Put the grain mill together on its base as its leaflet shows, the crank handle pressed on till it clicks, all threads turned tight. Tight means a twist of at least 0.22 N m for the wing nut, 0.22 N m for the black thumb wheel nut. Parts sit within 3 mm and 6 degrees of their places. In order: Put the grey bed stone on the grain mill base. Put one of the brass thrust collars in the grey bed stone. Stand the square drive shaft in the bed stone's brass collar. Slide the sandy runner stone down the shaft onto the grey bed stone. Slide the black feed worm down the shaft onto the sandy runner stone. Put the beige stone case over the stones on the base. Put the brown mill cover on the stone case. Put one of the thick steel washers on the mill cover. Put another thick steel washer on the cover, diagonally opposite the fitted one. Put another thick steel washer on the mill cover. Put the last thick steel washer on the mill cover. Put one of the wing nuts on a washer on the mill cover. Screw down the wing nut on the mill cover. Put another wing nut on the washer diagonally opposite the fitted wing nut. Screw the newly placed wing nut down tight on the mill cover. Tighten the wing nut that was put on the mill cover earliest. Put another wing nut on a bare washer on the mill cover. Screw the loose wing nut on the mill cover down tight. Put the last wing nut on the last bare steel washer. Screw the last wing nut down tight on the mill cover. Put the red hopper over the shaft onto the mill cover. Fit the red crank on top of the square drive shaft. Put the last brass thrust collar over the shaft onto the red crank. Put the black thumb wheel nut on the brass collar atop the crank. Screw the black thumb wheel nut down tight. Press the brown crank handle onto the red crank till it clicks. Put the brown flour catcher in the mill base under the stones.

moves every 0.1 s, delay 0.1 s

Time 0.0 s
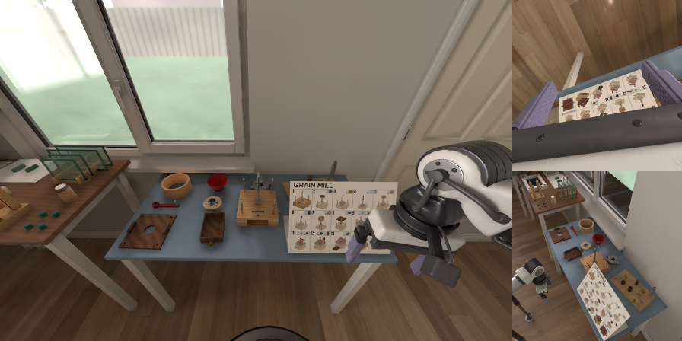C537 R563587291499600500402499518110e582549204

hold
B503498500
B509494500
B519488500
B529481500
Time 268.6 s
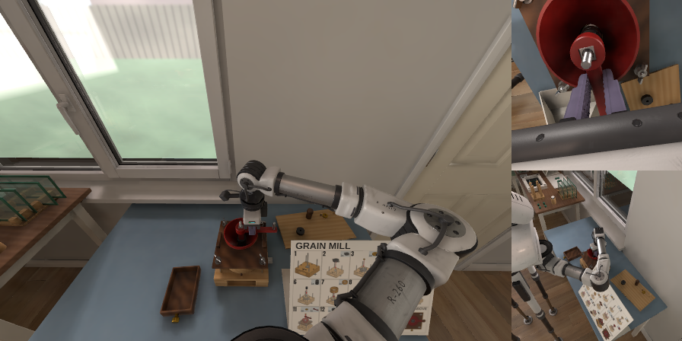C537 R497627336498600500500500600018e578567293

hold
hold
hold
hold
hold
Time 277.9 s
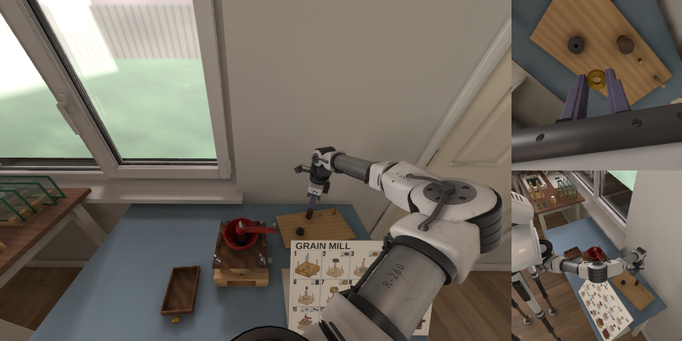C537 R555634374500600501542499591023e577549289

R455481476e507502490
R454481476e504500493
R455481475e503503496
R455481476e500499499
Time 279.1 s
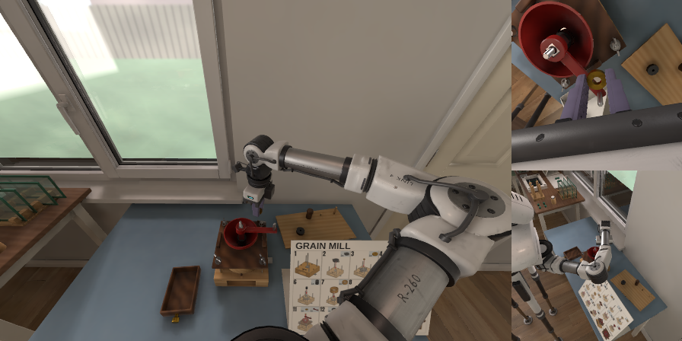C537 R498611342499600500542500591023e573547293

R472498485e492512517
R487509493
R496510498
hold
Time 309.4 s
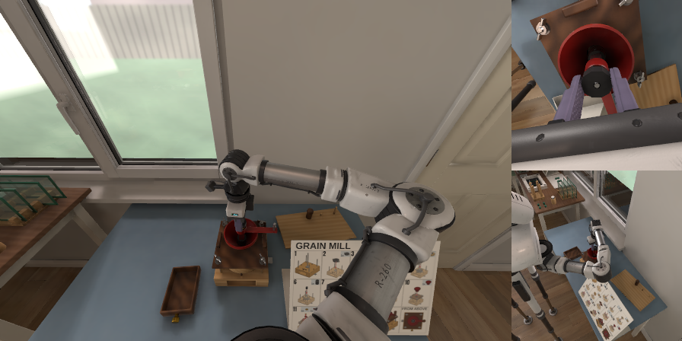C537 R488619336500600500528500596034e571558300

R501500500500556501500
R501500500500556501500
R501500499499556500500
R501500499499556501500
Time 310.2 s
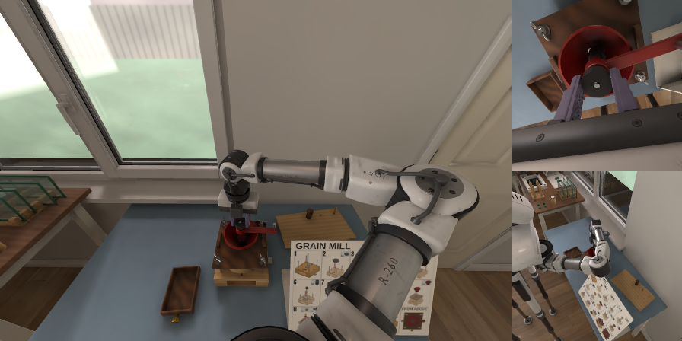C537 R488619337500600500595500468034e570548298

R500500499500555501500e501504500
R500500499500555501500e501505500
R499500499500555501500
R499500499500551501512
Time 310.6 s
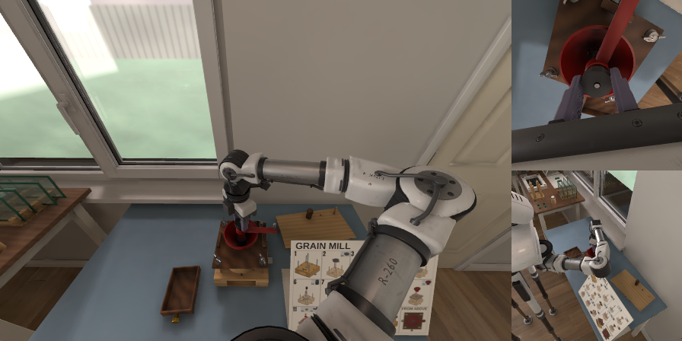C537 R488619336500600500543500410034e569547298

R499500500500533501500
hold
R499500500
R500500500500496501500
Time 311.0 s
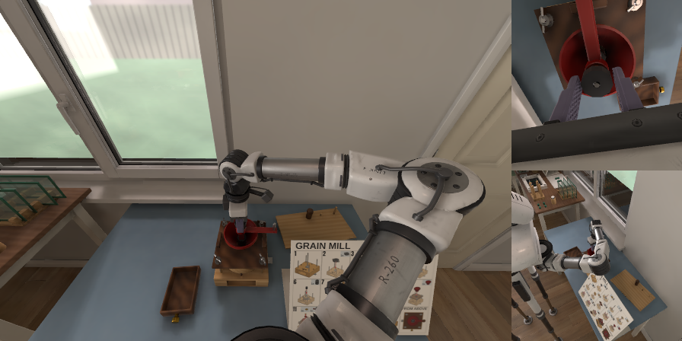C537 R488619336500600500505500400046e569544297

R500500500500478500500
R500500500500458500500
R500501500501447500500e505520504
R501501500501445500500
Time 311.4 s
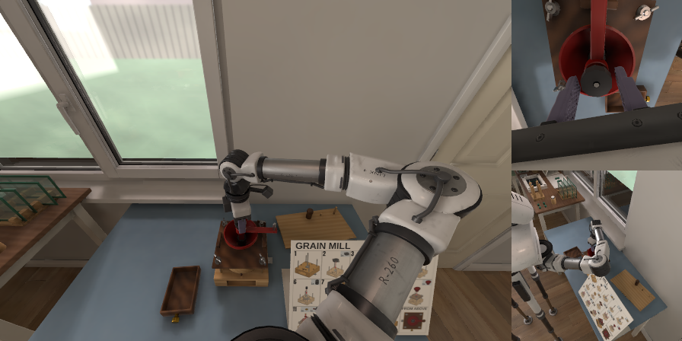C537 R488619336499600499544500410046e570549298

R500500500500445500500
R500500500500445500500
R500500500500445500500
R500500500500445500500
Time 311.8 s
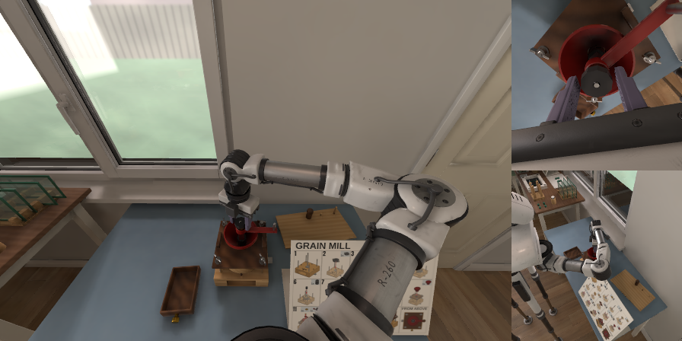C537 R488619336499600500595501470046e571556299

R500500500501445500500e502516503
R500500500501445500500
R501500500500445500500
R500500500500445500500
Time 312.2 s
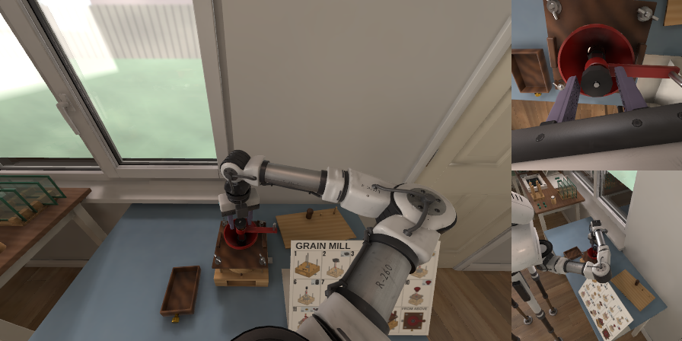C537 R488619336499600500588501547046e572562300

R500500500500445500500
R500500500501445500500e499514503
R500500500501445500500
R500501500500445500500
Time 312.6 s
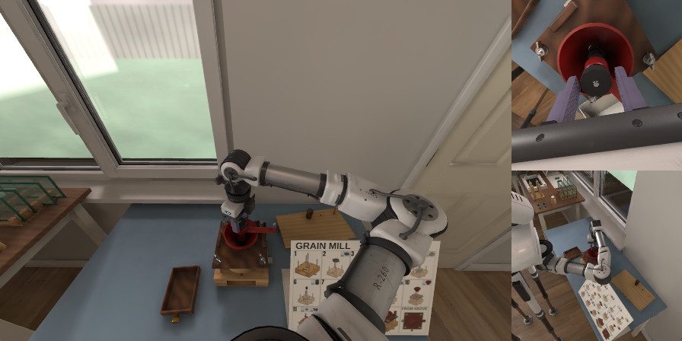C537 R488619336499600500528500596046e572567301

R501500500500445499500
R500500500500445500500
R500500500500445500500
R500500500500445500500
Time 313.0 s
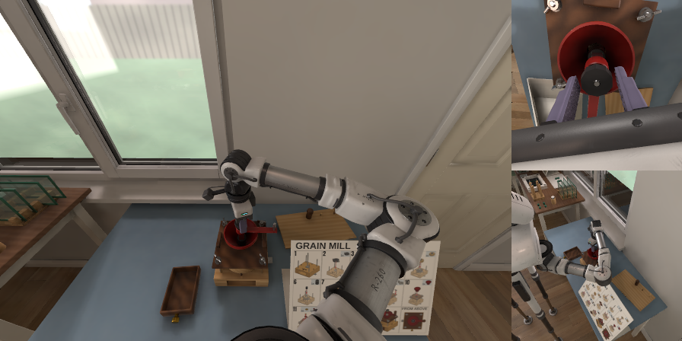C537 R488619336499600500450500587046e572571302

R500500500500445500500e499510502
R500500500500445500500e500499500
R500500500500445500500e500491499
R500500500501445500500
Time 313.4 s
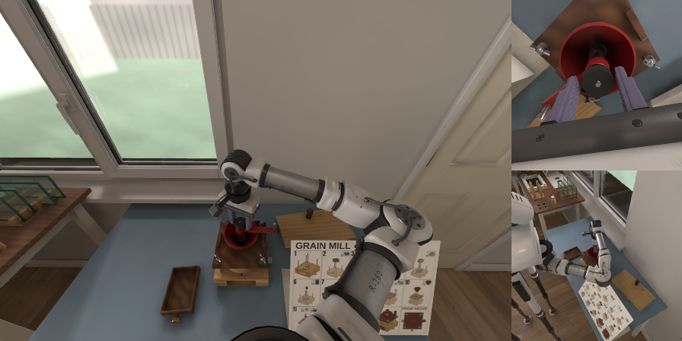C537 R488619336499600499403499525046e572571302

R500500500501445500500
R500500500500445500500
R500500500500445500500
R500501500500449500500
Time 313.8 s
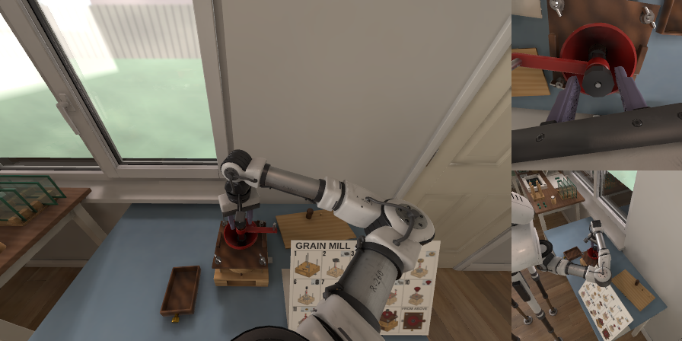C537 R488619336499600500415499448046e572574302

R500500500500467500500
hold
R500500500
hold
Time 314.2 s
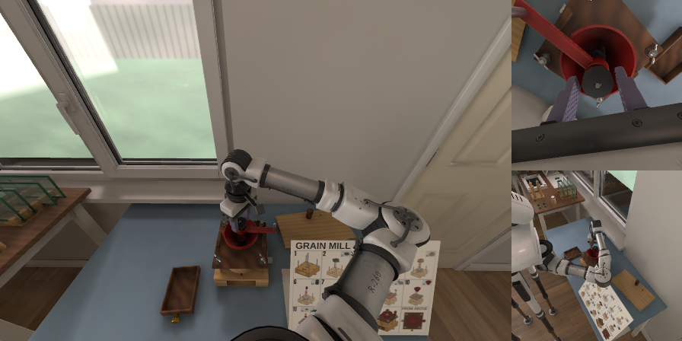C537 R488619336499600499441499419046e572575303

R500500500500500500460
R500500500500500500460
R500500500500500500460
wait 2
R501500501501500500464
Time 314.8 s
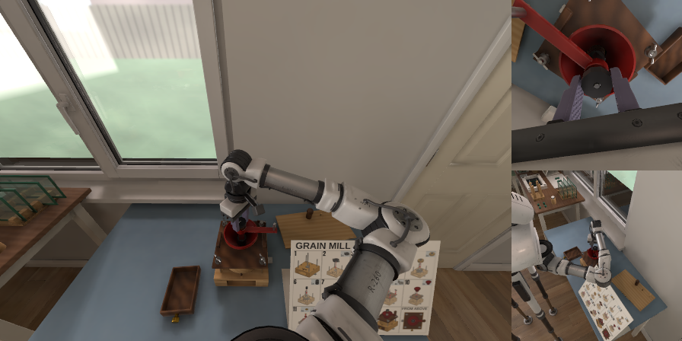C537 R488619336499600499441499419035e572575303

R501500501501504500500
R500500501500522499500
R500500501500542499500
R500500501500553500500
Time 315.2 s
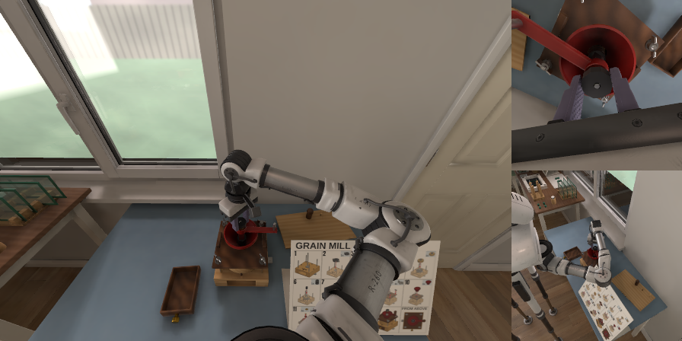C537 R488619336500600499420499440035e572573303

R501500501500556500500
R501500501500556500500
R501500501500556500500e501492498
R501500501500556500500
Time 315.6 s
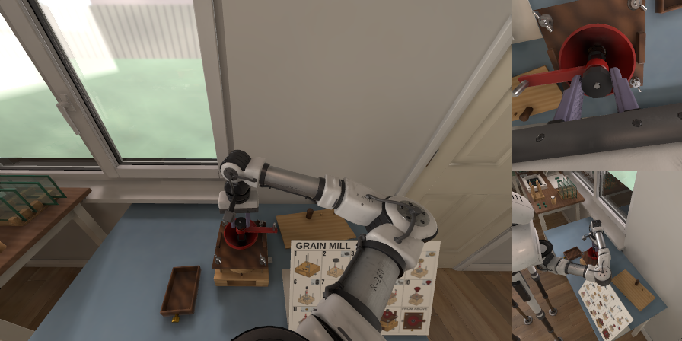C537 R488619336500600500401500515035e572569302

R501500501500556500500
R501500501500556500500
R501500501500556500500
R501500501500556500500
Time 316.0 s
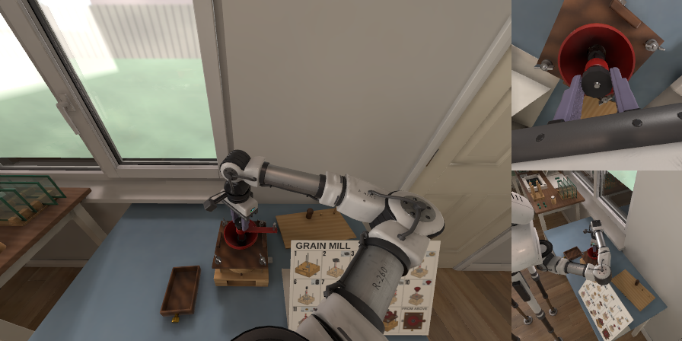C537 R488619336499600500442500582035e572565301

R501500501500556500500e500490498
R502500500500556500500
R501500500500556500500
R501500500500556500500
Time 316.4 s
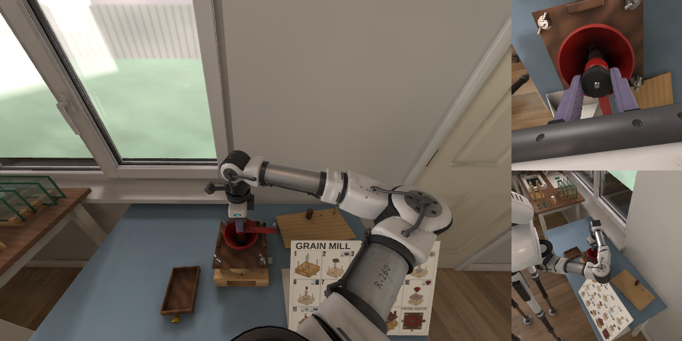C537 R488619336499600500518500598035e572561300

R501500500499556500500
R501500500499556500500
R501500500499556500500
R501500500499556500500
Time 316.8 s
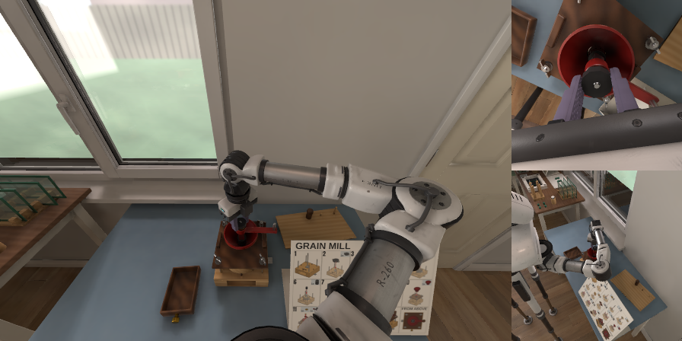C537 R488619337500600500584500555035e571554299

R501500499499556500500
R500500499499555501500
R500500499499555501500e498491497
R500500499499556501500e502504500
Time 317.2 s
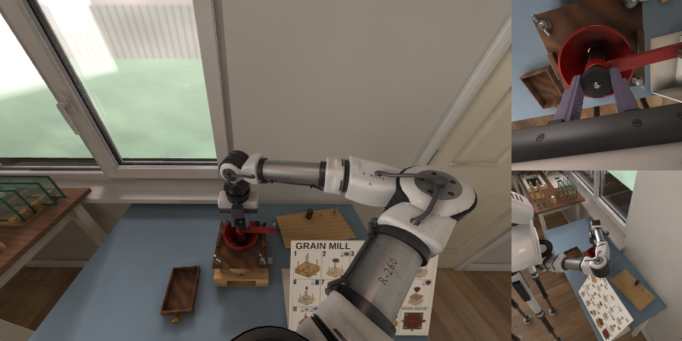C537 R488619337500600500598500478035e569548298

R500500499499555501500
R500500499500555501500e500498499
R500500499500555501500e501505500
R500500500500555501500
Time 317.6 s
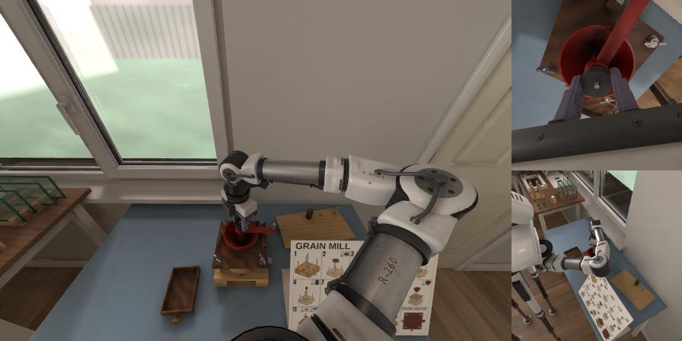C537 R488619336500600500552500415035e570548298

R499500500500552501511e499493498
R499500500500533501500
R499500500500513501500
hold
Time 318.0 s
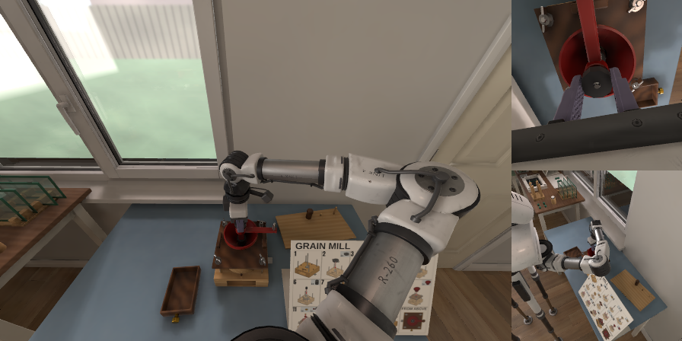C537 R488620336500600499505499400043e569546298

R500500500
hold
R500500500500496500500
R500500500500477500500
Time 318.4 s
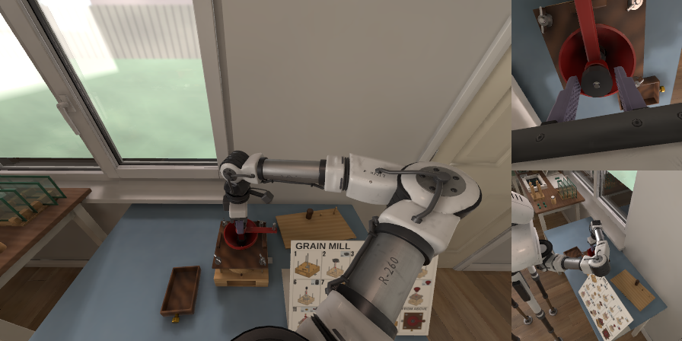C537 R488620336500600500507500400046e569547298

R500500500500457500500
R501500500501447500500
R500500500501446500500e504518503
R500500500500445500500
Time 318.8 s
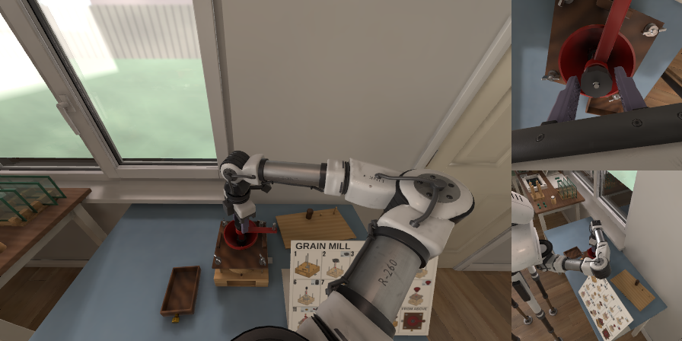C537 R488619336499600500569501427046e571552298

R500500500500445500500
R500500500500445500500
R500500500501445500500
R500500500501445500500
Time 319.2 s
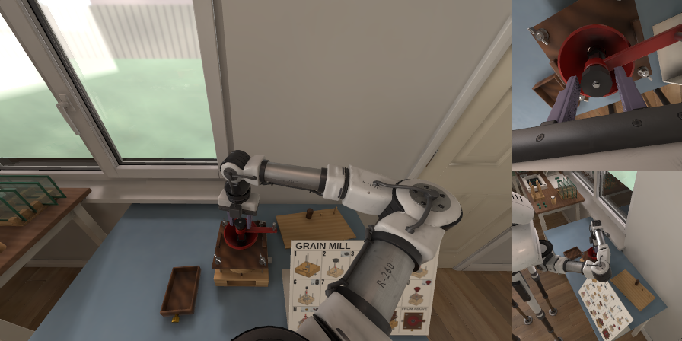C537 R488619336499600500600501499046e572558300

R501500500500445500500e501516503
R500500500500445499500
R500501501500445500500
R500501500500445500500
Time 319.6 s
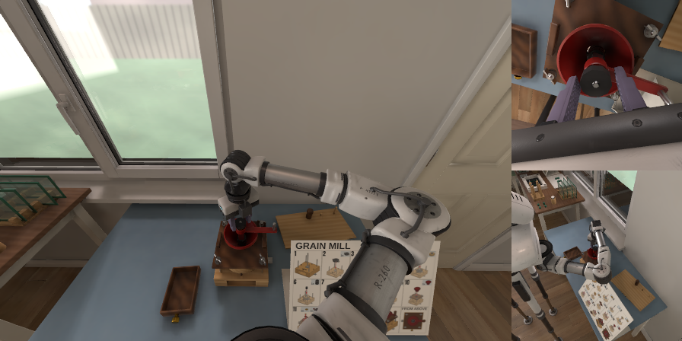C537 R488619336499600500570501571046e572564301

R501500500500445500500
R500500500501445500500
R500500500501445500500e500514502
R500500500500445500500
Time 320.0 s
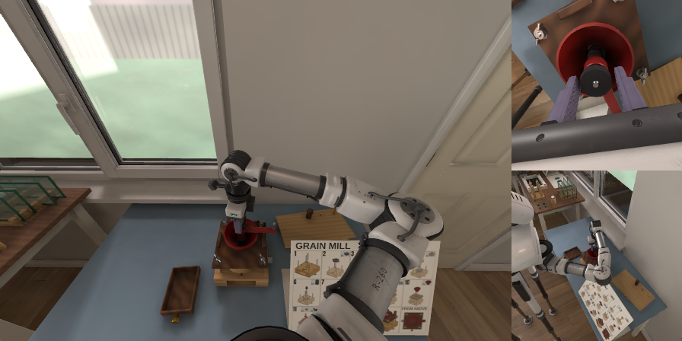C537 R488619336499600500498500600046e572569302

R500500500500445500500
R500500500500445500500
R500500500500445500500
R500500500500445500500
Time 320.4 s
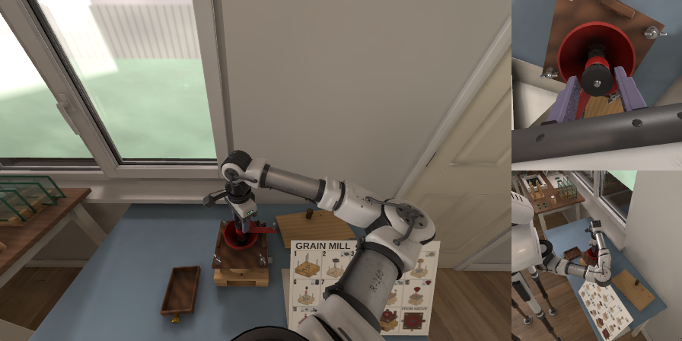C537 R488619336499600500427500568046e572573302

R500500500500445500500e500498500
R500500500501445500500e501491498
R500500500501445500500
R500500500500445500500
